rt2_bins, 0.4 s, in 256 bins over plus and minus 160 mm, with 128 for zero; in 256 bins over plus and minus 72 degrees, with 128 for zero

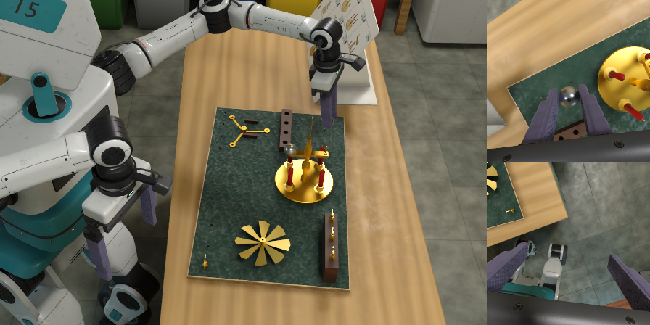R 399 -188 1197, 0 0 -100, 0 -100 0, 128. L 520 526 992, 14 2 -99, 9 -100 -1, 32. Base. Camera 888 -716 2137, -31 62 -72, 88 47 2

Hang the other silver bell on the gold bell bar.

0 128 128 128 128 128 128 0 156 57 165 128 128 113 201 128 128 128
